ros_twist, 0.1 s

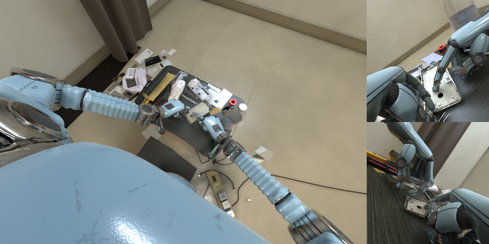R 533 63 272, 4 24 -97, 60 77 21, 0, tips 34 119 86, 32 167 127, 6 63 69, -9 58 62, -21 58 56. L 516 180 297, -3 -15 -99, -95 32 -2, 0, tips 16 -74 126, 21 -105 128, 1 -69 81, -12 -63 72, -22 -61 63. Camera 275 29 926, 31 19 -93, 52 -86 0

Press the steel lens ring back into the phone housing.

right_twist: {linear: {x: 0.000, y: 0.000, z: 0.000}, angular: {x: 0.00, y: 0.00, z: 0.00}}
right_gripper: {position: 0.000}
right_thumb: {thumb_x: 0.000, thumb_y: 0.000, thumb_z: 0.000}
right_index: {index_x: 0.000, index_y: 0.000, index_z: 0.000}
right_middle: {middle_x: 0.000, middle_y: 0.000, middle_z: 0.000}
right_ring: {ring_x: 0.000, ring_y: 0.000, ring_z: 0.000}
right_little: {little_x: 0.000, little_y: 0.000, little_z: 0.000}
left_twist: {linear: {x: 0.000, y: 0.000, z: 0.000}, angular: {x: 0.00, y: 0.00, z: 0.00}}
left_gripper: {position: 0.000}
left_thumb: {thumb_x: 0.000, thumb_y: 0.000, thumb_z: 0.000}
left_index: {index_x: 0.000, index_y: 0.000, index_z: 0.000}
left_middle: {middle_x: 0.000, middle_y: 0.000, middle_z: 0.000}
left_ring: {ring_x: 0.000, ring_y: 0.000, ring_z: 0.000}
left_little: {little_x: 0.000, little_y: 0.000, little_z: 0.000}
